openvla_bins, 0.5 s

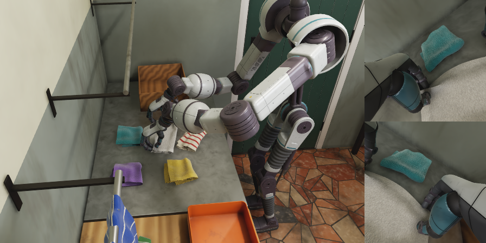R -132 1 1808, 8 79 60, -100 4 7, 35, tips 22 29 153, 30 84 155, 6 85 154. L -145 126 1639, 8 80 60, 100 -9 -1, 11, tips 23 -48 149, 30 -77 152, 6 -81 153. Base. Camera 1913, -1 -80 -60

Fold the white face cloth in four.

134 128 128 128 128 128 43 128 133 128 128 122 128 128 122 128 135 128 127 128 128 128 0 128 123 127 128 133 128 128 133 128 128 128 128
